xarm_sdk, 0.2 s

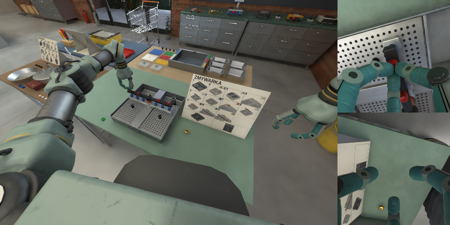R 411 -382 286, 0 0 -100, -87 50 0, 48, tips 0 -32 147, 28 16 147, -28 16 147. L 640 391 176, 0 0 -100, 100 1 0, 2, tips 0 11 145, 8 -4 144, -7 -4 144. Base. Camera 102 14 656, 62 13 -78, 20 -98 0
right.set_servo_cartesian([411.2, -382.3, 286.0, 179.9, 0.2, -119.8])
right.set_gripper_position(287)
right.move_thumb(0.0, -31.9, 146.8)
right.move_index(28.0, 15.7, 147.1)
right.move_middle(-27.7, 16.1, 146.9)
left.set_servo_cartesian([639.7, 391.0, 176.0, 179.9, 0.2, 90.5])
left.set_gripper_position(15)
left.move_thumb(0.0, 10.6, 145.3)
left.move_index(7.6, -4.5, 144.4)
left.move_middle(-7.2, -4.1, 144.4)
base.move(0.0, 0.0, 0.0)

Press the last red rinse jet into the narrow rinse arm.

right.set_servo_cartesian([411.2, -382.4, 285.9, 179.9, 0.3, -119.8])
right.set_gripper_position(289)
right.move_thumb(0.0, -32.3, 146.7)
right.move_index(28.1, 15.8, 147.0)
right.move_middle(-28.5, 15.5, 146.8)
left.set_servo_cartesian([639.6, 391.5, 162.7, 179.9, 0.2, 90.5])
left.set_gripper_position(0)
left.move_thumb(0.0, 2.6, 142.3)
left.move_index(-2.4, 1.5, 139.4)
left.move_middle(2.8, 1.9, 139.4)
base.move(0.1, 0.1, 0.0)
